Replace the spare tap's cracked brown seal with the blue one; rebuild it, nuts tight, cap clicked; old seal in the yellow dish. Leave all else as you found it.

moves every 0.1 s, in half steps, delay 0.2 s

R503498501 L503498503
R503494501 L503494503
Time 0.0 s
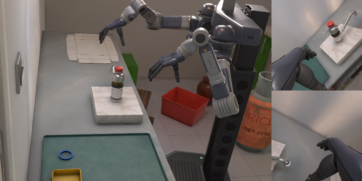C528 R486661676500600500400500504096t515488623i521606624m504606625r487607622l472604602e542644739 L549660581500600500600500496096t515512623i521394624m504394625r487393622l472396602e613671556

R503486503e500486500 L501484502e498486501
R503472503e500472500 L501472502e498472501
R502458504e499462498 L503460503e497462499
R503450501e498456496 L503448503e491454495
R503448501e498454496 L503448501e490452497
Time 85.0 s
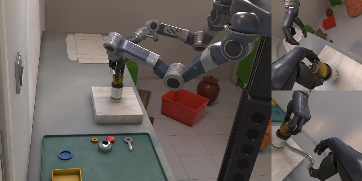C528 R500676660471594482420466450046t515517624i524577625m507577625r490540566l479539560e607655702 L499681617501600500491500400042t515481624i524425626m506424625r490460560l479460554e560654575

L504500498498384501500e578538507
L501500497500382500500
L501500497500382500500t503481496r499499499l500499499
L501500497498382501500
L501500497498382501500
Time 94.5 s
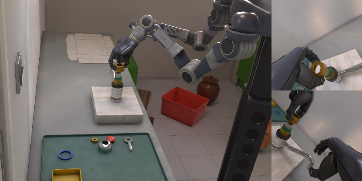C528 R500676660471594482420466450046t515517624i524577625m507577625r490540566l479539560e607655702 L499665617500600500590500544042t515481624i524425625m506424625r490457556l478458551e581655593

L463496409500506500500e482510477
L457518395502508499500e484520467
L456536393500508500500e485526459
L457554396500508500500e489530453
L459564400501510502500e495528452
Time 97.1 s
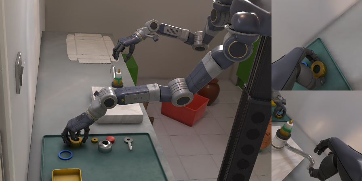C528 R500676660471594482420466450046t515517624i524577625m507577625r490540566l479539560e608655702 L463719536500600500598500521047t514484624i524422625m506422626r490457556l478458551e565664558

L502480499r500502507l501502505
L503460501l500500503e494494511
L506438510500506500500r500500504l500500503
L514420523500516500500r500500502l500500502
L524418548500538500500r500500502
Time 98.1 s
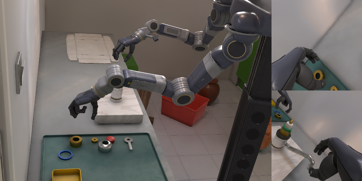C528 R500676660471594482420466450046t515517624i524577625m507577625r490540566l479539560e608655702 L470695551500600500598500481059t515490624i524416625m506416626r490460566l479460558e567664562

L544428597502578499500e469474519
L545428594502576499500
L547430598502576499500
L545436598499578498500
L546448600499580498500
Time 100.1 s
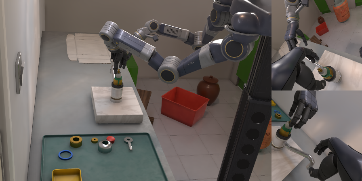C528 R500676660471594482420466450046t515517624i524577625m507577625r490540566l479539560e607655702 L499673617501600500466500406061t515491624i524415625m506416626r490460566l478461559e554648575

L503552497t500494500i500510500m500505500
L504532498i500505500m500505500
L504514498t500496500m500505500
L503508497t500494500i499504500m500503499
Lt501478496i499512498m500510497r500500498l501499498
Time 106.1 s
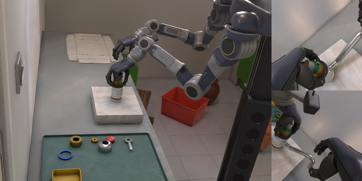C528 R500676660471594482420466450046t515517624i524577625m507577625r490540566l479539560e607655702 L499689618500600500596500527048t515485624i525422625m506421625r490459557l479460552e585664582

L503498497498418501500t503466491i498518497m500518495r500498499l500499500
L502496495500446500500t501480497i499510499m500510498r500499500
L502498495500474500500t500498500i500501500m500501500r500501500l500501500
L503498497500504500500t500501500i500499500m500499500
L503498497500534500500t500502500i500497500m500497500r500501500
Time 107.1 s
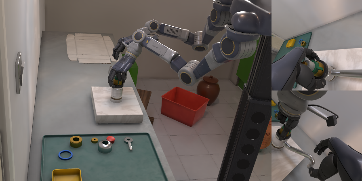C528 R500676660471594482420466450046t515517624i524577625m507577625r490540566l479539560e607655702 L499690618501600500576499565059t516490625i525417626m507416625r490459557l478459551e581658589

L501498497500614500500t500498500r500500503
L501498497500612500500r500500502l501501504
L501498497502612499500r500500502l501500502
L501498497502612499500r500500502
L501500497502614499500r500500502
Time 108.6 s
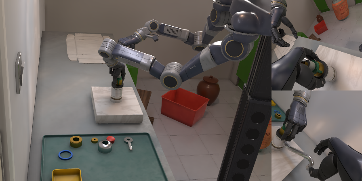C528 R500676661471594482420466450046t515517624i524577625m507577625r490540566l479539560e608655702 L499689618500600500465500406051t515485625i524420626m506420626r490460565l479460559e557652572

L503498497500492500500t503465489r500500497
L504498498500472500500t503470492i499518497m500517496r500500497l501499498
L504498498500444500500t503473493i499517497m500516496r500500497l500500498
L504498498501414502500t503475495i499515498m500514497l500500498
L504498498498392501500t503476495i499514498m500513497r499499497l500500498e587556501
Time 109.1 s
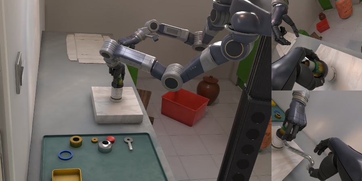C528 R500676660471594482420466450046t515517624i524577625m507577625r490540566l479539560e608655702 L499689617500600500475500403048t514484624i524420625m506421625r491460561l479460555e559655572

L503498497500384500500t503477495i498513498l500499498
L503498497500384500500m500512497
L504498498498386501500t503478496r500499499l500499499
L504498498498388501500t503479496r500498499
L504498498500388500500i499513498l500499499e530494535
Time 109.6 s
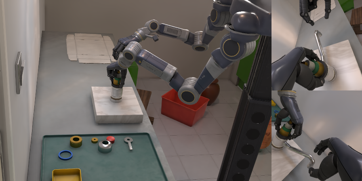C528 R500676661471594482420466450046t515517624i524577625m507577625r490540566l479539560e608655702 L499689618501600500565500424049t514484624i524420625m506420625r490459557l479459552e580668571

L504498498498386501500
L502498499497386499500t502479496
L502498499497384499500r500499500
L502498499498382501500
L501498497498386501500
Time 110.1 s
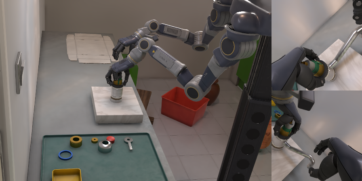C528 R500676660471594482420466450046t515517624i524577625m507577625r490540566l479539560e607655702 L499689618501600501596499529049t515485624i524421625m506421625r490457556l478458551e585663584

L501496497500408500500
L501496497500434500500t501484497i499509499m500508498
L503496497500464500500t501494500i500503500m500503500
L503496497500490500500t501500500i500499500m500499500
L503498497500522500500t501501500i500497500m500498500
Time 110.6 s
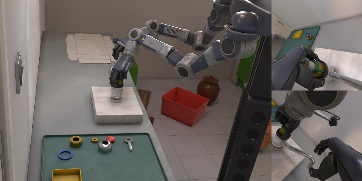C528 R500676661471594482420466450046t515517624i524577625m507577625r490540566l479539560e607655702 L499689618500600500546500589049t514485624i524421625m506421625r490457556l478458551e575648596

L504498498500550500500t500502500i500496500m500496500
L502500499502582499500t500503500i500496500m500496500
L501500497502606499500i500498500
L502500495501616502500t500503500m500499500r500500503l500501501
L503498497501616502500t500501500r500502506l501502505
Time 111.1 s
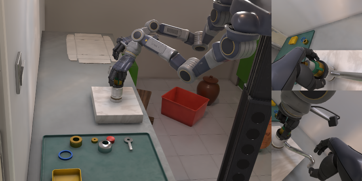C528 R500676660471594482420466450046t515517624i524577625m507577625r490540566l479539560e607655702 L499689618501600500570499571057t515489624i524417625m506417625r490457556l478458551e580655591

L503498497500614500500i499500500r500501503l500502504
L501498497500612500500r500502505l501501506e499520460
L501500497502612499500r500501504
L501500497502612499500r500502503l501501504
L501498497502614499500r500500502
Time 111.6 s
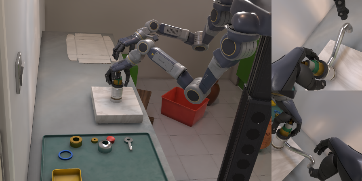C528 R500676660471594482420466450046t515517624i524577625m507577625r490540566l479539560e607655702 L499689617501600499596499472060t515491624i524416625m506416625r490459561l478460556e586668575

L499498498502616499500r500500502l500500501
L498498496502618499500
L500498496502616499500t500497500i500503500m500503500e405440506
L500496496502598499500t500495500i500505500m500505500
L501496497502572499500t500495500i500505500m500505500
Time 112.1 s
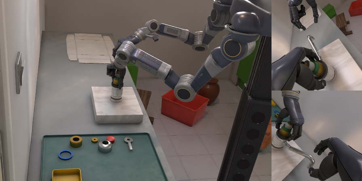C528 R500676660471594482420466450046t515517624i524577625m507577625r490540566l479539560e607655702 L499689618500600499522499402060t515491624i523416625m506416625r490460566l479461560e570663571

L503498497501542497500t500496500i500501500m500505500
L505498496500514500500t500498500i500501500m500501500
L505498496500482500500t500490499i500505500m500504499r500500498l500500498
L503498497500456500500t501482497i500509499m500508498r500500497
L503498497500426500500t502480497i499510499m500510498r500500497l501500497
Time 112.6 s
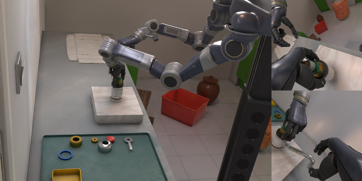C528 R500676661471594482420466450046t515517624i524577625m507577625r490540566l479539560e608655702 L499689618500600500466500406052t515487625i523419625m506420626r490460566l479461560e557653572

L504500498500398500500t503479496i499512498m500512497r500500497
L504500498500386500500r500500497l501499497e590552502
L504498498500382500500r500500497
L504498498498384501500t504480497r500500497l500500498
L504500498498388501500i498511499r500500497l500500498
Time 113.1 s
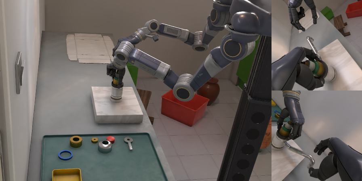C528 R500676660471594482420466450046t515517624i524577625m507577625r490540566l479539560e608655702 L499689617500600500539500408049t514485624i524421625m506421625r490460562l479460556e574665572

L504500498500388500500
L504498498500388500500r499499498l500499498
L502500499497386499500
L502500499497384499500
L502498499498382501500r500499499l500499499
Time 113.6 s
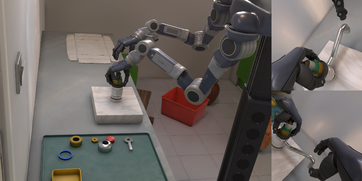C528 R500676660471594482420466450046t515517624i524577625m507577625r490540566l479539560e607655702 L499689617500600501599500489049t516485624i524420625m506421625r490460558l479460553e587668576

L502498499498382501500
L499498498498398501500
L501498497500424500500m500510498r500499500
L501498497500454500500t501490499i500505499m500505499
L501498497500480500500t501500500i500499500m500499500r500501500
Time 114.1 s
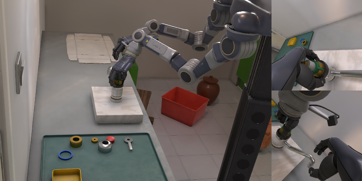C528 R500676661471594482420466450046t515517624i524577625m507577625r490540566l479539560e607655702 L499689618500600500559500580049t516485624i524421625m506421625r490458556l478458551e578652593

L501498497500508500500t501501500i500498500m500498500r500501500
L501498497500538500500t501502500i500497500m500497500e528532489
L503500497500570500500t500503500i500496500m500496500
L503500497502596499500t500503500
L503498497502612499500i500499500r500501502l500501501
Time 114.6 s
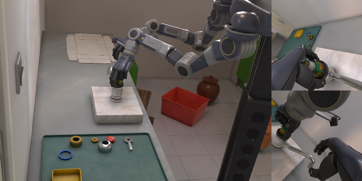C528 R500676660471594482420466450046t515517624i524577625m507577625r490540566l479539560e607655702 L499689618500600500558500581055t516488624i524418625m506418625r490459556l478458551e580654593

L503498497500618500500t499501500r500499504l501503503
L503498497501616502500t499500500r500501505l501502505
L501500497501614502500l500501503
L501500497500612500500r500500502l500500502
L501498497502612499500r500500502l500500502
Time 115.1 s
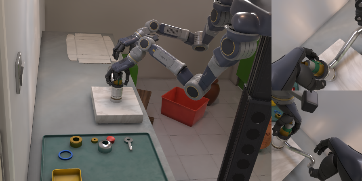C528 R500676660471594482420466450046t515517624i524577625m507577625r490540566l479539560e607655702 L499689617500600500600500491060t515491624i524416625m506416625r490460561l479461555e587668576

L501498497502612499500r500500502
L499498498502614499500r500500502l500500502e435472499
L499498498502618499500r500500502
L499498498502618499500r500500502l501500502
L500498496502606499500t500495500i500505500m500505500
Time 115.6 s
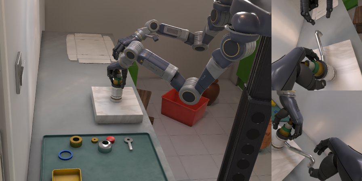C528 R500676660471594482420466450046t515517624i524577625m507577625r490540566l479539560e607655702 L499689617500600499551499414059t515491624i524416625m506416625r490460564l478461558e577666572

L502496495502584499500
L502496495502554499500t500495500i500505500m500505500
L502498495500524500500t500501500i500501500m501500500
Lt500494499i499504500m500503499r500500499l500500499
L503498497t500485498i499507499m500507498r500500497l500500498
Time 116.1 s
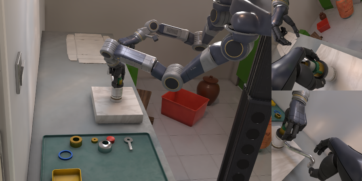C528 R500676661471594482420466450046t515517624i524577625m507577625r490540566l479539560e608655702 L498689618500600500468500405052t515487625i524419625m506420625r490460566l479461559e558653572

Lt501480497i499510499m500510498l500500497
L501498497500488500500i499510499m500510498r500500497
L501498497500466500500t501480497i499512499m500512498r500500497l501499497
L504498498500438500500r500500497e550540505
L504498498500408500500r500500497l501499498
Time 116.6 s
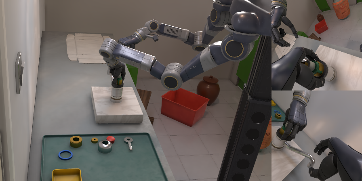C528 R500676660471594482420466450046t515517624i524577625m507577625r490540566l479539560e608655702 L499689617500600500469500405049t515484624i524420625m506420625r490460563l479461557e558653572

L503500497500390500500r500500497l500500498
L503500497500384500500
L503500497500384500500r499499498l500500498
L501500497500386500500e559518512
L501500497498388501500
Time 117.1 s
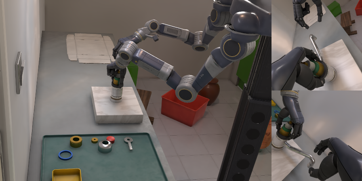C528 R500676661471594482420466450046t515517624i524577625m507577625r490540566l479539560e607655702 L499689618500600500551500414049t515485624i524421626m506420625r491460558l479460553e577666572

L503500497498388501500t502480496r500499499l500499499
L501500497500386500500
L501500497499384498500
L501500497499384498500r500498499l500499500
L501500497498382501500
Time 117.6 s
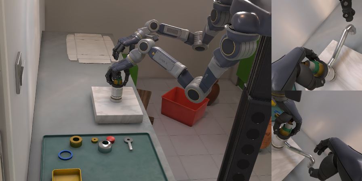C528 R500676660471594482420466450046t515517624i524577625m507577625r490540566l479539560e607655702 L499689618500600500600500501049t515485624i524421626m507421625r490458557l478459551e587667578

L503498497498390501500
L502498495498414501500
L502498495500440500500t500487498i499507499m500507498
L503498497500468500500t500497500i500501500m500501500
L503498497500496500500t500501500i500498500m500499500
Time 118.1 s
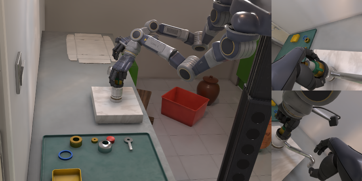C528 R500676661471594482420466450046t515517624i524577625m507577625r490540566l479539560e607655702 L499689618500600500553500585049t516485624i524421626m507421625r490457556l478458551e577650595

L503498497502528499500t500502500i500497500m500497500
L503500497502558499500t500502500i500496500m500496500
L503500497503588501500t499503500i500496500m500496500
L501498497501608502500i500498500m500498500r500501501l500500501e552572442
L501498497500616500500r500502503l501502503
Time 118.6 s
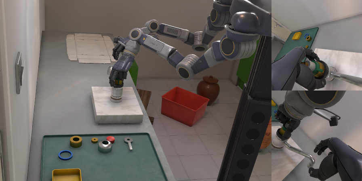C528 R500676660471594482420466450046t515517624i524577625m507577625r490540566l479539560e607655702 L499689618501600500560499580056t516488624i524418626m507418625r490457556l478458551e578652594

L501498497500616500500r500503504l501503504
L501500497501614502500t499500500r500501506l500501504
L501500497503612501500r500501504l500501503
L501498497502612499500
L501498497500612500500r500500502l501500502
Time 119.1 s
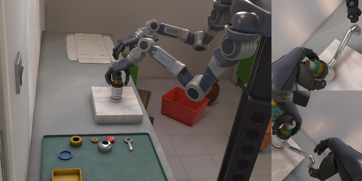C528 R500676660471594482420466450046t515517624i524577625m507577625r490540566l479539560e607655702 L499689618500600500599500489060t515491624i524416626m507416625r490460561l478461555e587667577

L502498499502614499500r500500502
L501498497502616499500r500500502l500500502
L501498497502618499500r500500502e412450506
L500498496502614499500t500496500i500503500m500504500l500500501
L501496497502594499500t500490500i500510500m500505500
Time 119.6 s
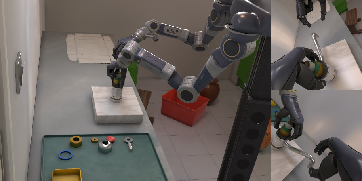C528 R500676660471594482420466450046t515517624i524577625m507577625r490540566l479539560e607655702 L499689618500600499539499408060t515491624i524416626m507416625r490460565l479461558e575665572

L500496496502566499500t500495500i500505500m500505500
L502498495499536498500t500501500i499500500m500501500
L502498495500508500500t500493499i499504499m500504499r500500499
L503498497500478500500t501485498i499508499m500508498r500500497l501500497
L503498497500450500500t501480496i499511498m500511497
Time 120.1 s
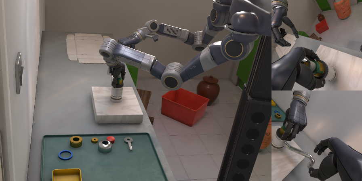C528 R500676661471594482420466450046t515517624i524577625m507577625r490540566l479539560e608655702 L499689618500600500466500406053t515487625i524419626m506419626r490460566l478461559e557652572

L503498497500418500500t502481497r500500497
L504498498500394500500t503480497i499512499m499512498r500500497l501500498e586556504
L504498498500384500500i499512499r500500497l500500498
L504498498500384500500r500500497l500500498
L503500497500386500500r500500497l500500498
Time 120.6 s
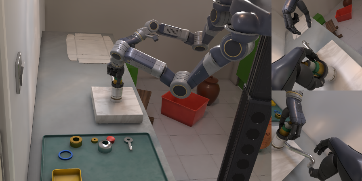C528 R500676660471594482420466450046t515517624i524577625m507577625r490540566l479539560e608655702 L499689617500600500533500406049t514484624i524420625m506420625r490460561l479461556e575665573

L503500497498388501500
L504500498498388501500r500499498l500499498
L502500499498388501500
L502500499498386501500e500468563
L502500499500384500500r499499499l500499499
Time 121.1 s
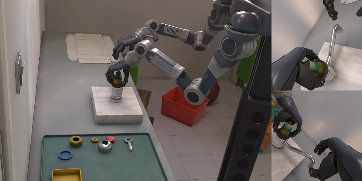C528 R500676660471594482420466450046t515517624i524577625m507577625r490540566l479539560e607655702 L499689617500600500596500472049t515484624i524420626m506421625r491460558l479460553e586668574

L502498499500382500500
L501498497497384499500
L501498497497402499500r500499499l500499499
L501498497498428501500t502482497i499510499m500509498
L501498497501458502500t501493499i499504499m500504499l501500500
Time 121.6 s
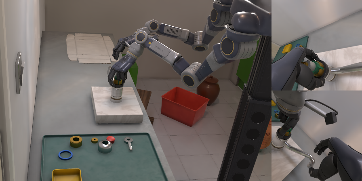C528 R500676660471594482420466450046t515517624i524577625m507577625r490540566l479539560e607655702 L499689618500600500570500571049t515485624i524421626m506421625r490458557l478459551e581655592

Lt500501500i500499500m500499500r500501501l500501501
L503498497500516500500t500501500i500498500m500498500
L503498497500544500500t501502500i500497500m500497500
L503500497502576499500t500503500i500496500m500496500
L503500497502602499500t500503500
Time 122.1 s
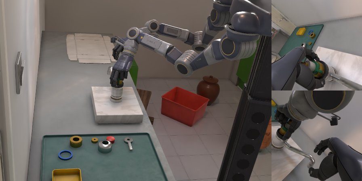C528 R500676660471594482420466450046t515517624i524577625m507577625r490540566l479539560e607655702 L499689618500600500546500589053t515487624i524419626m506420626r490459557l478459551e575648596

L503498497500614500500i500499500
L501498497500616500500r500500502l501500501
L501498497500616500500r500499504l500500503
L501498497501614502500r500501505l501501503
L501498497503612501500r500501503l501503504e487512469
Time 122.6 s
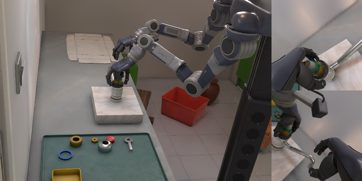C528 R500676660471594482420466450046t515517624i524577625m507577625r490540566l479539560e607655702 L499689618501600500598499519059t515490624i524416625m506416626r490459557l478459552e586665581

L501500497502612499500m501500500r500500502l501502503
L501498497502612499500r500500502l501501503
L501498497502614499500r500500502
L499498498502618499500r500500502
L498498496502618499500t500499500i500501500m500501500r500500502l500499502
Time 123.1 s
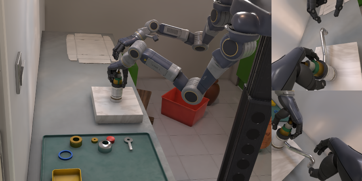C528 R500676660471594482420466450046t515517624i524577625m507577625r490540566l479539560e607655702 L499689617500600499565499424060t515491624i524416625m506416626r490459563l479462557e581667573

L500496496501602497500t500495500i500505500m500505500
L502496495501578497500
L503498497502548499500t500495500i500505500m500505500
L503498497500520500500t500499500i500501500m500501500
Lt500492500i499504500m500504499r500500499l500500499
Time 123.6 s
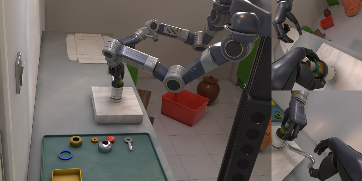C528 R500676660471594482420466450046t515517624i524577625m507577625r490540566l479539560e607655702 L499689618500600500474500403053t515487624i524419626m507419626r490460566l479461560e559654572

Lt501484498i499508499m500508498r500500497l500500497
Lt502480497i499510499m500510498
L503498497500486500500r500500497l501500497e511508506
L503498497500464500500t502480496i499512498m500512497r500500497
L504498498500438500500r500500497l501499498
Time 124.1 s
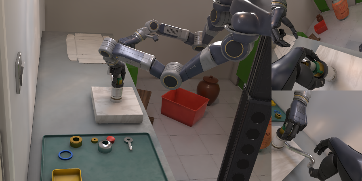C528 R500676660471594482420466450046t515517624i524577625m507577625r490540566l479539560e608655702 L499689618500600500466500406050t515485625i524420626m506420625r490460563l479461557e557652572

L504498498500414500500r500500497l500500498
L503498497501398502500l500500498
L503498497501394502500r500499497l500500498e581542501
L503498497500394500500
L504500498498394501500
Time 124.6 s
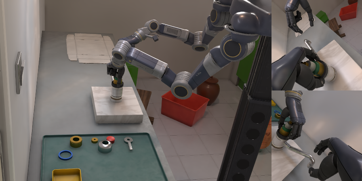C528 R500676660471594482420466450046t515517624i524577625m507577625r490540566l479539560e607655702 L499689618500600500528500404049t514485624i524421625m507421625r490460559l479460554e572664572

L504498498498394501500r499499499l500499499
L504498498500396500500
L502496499500396500500
L502494499498394501500r500499499l500499499
L502494499498408501500
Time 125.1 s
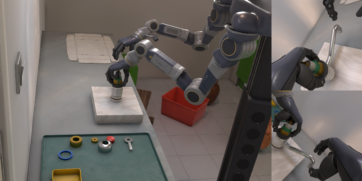C528 R500676660471594482420466450046t515517624i524577625m507577625r490540566l479539560e607655702 L499688617501600501596500471049t515485624i524421625m507421625r490458557l479459552e587668575

L502494499498430501500
L502494499498456501500
hold
L501498497500496500500
hold
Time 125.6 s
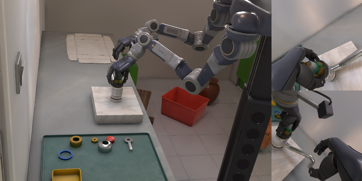C528 R500676660471594482420466450046t515517624i524577625m507577625r490540566l479539560e607655702 L499687618500600500591500542049t516485624i524421625m507421625r490457556l478458551e585662586

hold
L504488498e502494510
L504468498
L502444499
L501424497
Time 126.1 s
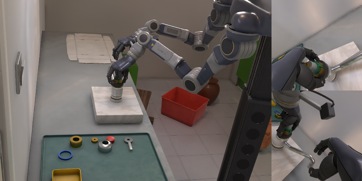C528 R500676660471594482420466450046t515517624i524577625m507577625r490540566l479539560e607655702 L499687617500600500590500544049t516485624i524421625m507421625r490457556l478458551e585661587

L500418496
L500420494
L497436477500498500500
L492460454500494500500
L484482424500492500500
